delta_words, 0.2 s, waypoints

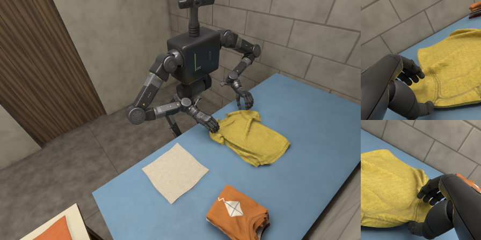R 121 867 823, 48 86 -19, 58 -47 -67, 48, tips 15 15 125, 21 78 125, 4 78 125, -12 78 122, -27 80 109. L 335 866 987, 6 86 -51, -49 47 73, 47, tips 15 -16 124, 21 -78 126, 4 -78 125, -12 -78 121, -28 -80 109. Base. Camera 1712, -6 69 72, 100 9 0

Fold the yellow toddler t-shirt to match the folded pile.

R left 20 up 10 near 20 tipaway 4 ccw 9 tipleft 3 open 1t500500500i500500501m500500500r500500500l500501500 L right 25 up 10 away 10 tipaway 4 cw 9 tipleft 4 open 1t500500500i500500500m500500500r500500500l500500500 B500500500
